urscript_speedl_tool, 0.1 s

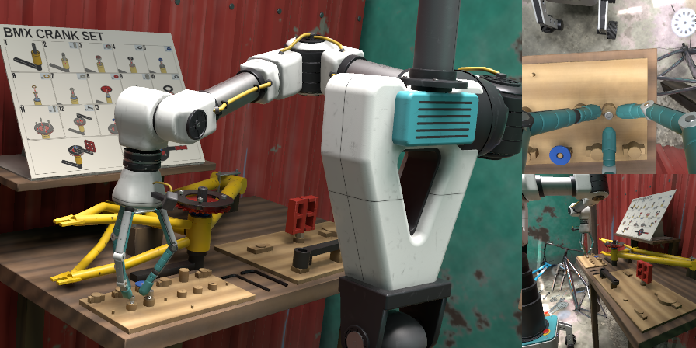R -159 486 1223, 0 100 0, -98 0 -22, 19, tips 0 -16 199, 14 8 199, -14 8 199. Base. Camera 531, 2 22 98, 99 -11 0

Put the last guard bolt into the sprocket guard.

speedl(in_tool([0.008, -0.007, 0.022, 0.00, 0.00, 0.00]), a=5)
rq_move(227)
set_thumb([0.000, 0.000, 0.000])
set_index([0.000, 0.000, 0.000])
set_middle([0.000, 0.000, 0.000])
set_base([0.000, 0.000, 0.00])
